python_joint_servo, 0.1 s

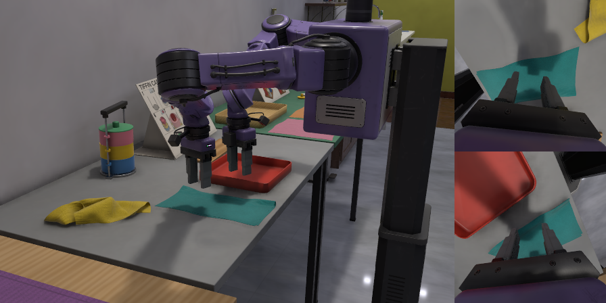R joints 98 19 60 113 -71 -70 46, 354 -15 91, -6 3 -100, -90 43 6, 47. L joints 90 38 67 110 -72 -84 -18, 418 121 90, -5 3 -100, 90 -42 -6, 46. Torso joints 822. Base. Camera -154 1262 577, 38 -88 -30, -92 -40 1
right.servo_j([1.707, 0.324, 1.039, 1.965, -1.233, -1.227, 0.800])
right.gripper.move(0.047)
left.servo_j([1.566, 0.670, 1.170, 1.928, -1.255, -1.466, -0.315])
left.gripper.move(0.046)
torso.move(0.822)
base.move(0.000, 0.000, 0.000)

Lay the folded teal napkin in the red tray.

right.servo_j([1.683, 0.292, 1.073, 1.904, -1.222, -1.276, 0.627])
left.servo_j([1.589, 0.711, 1.143, 2.004, -1.294, -1.431, -0.117])
torso.move(0.821)
